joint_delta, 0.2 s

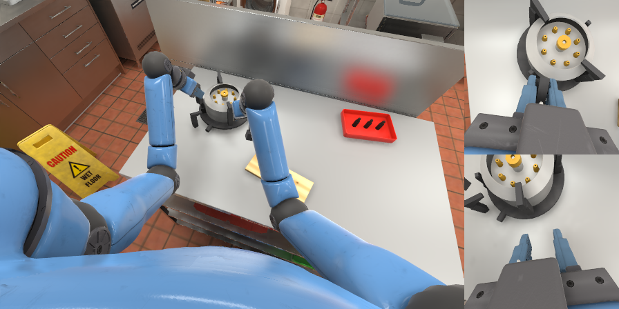R joints -32 30 103 -4 -103 6, 582 76 1057, 45 20 -87, 40 -92 0, 37. L joints 12 29 104 20 -104 -27, 651 262 1065, 51 -24 -83, -42 -91 0, 20. Torso joints 696. Base. Camera 97 14 1606, 50 11 -86, 21 -98 0

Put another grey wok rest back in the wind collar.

R507433595498513497500 L464551419529518452491 B500500500
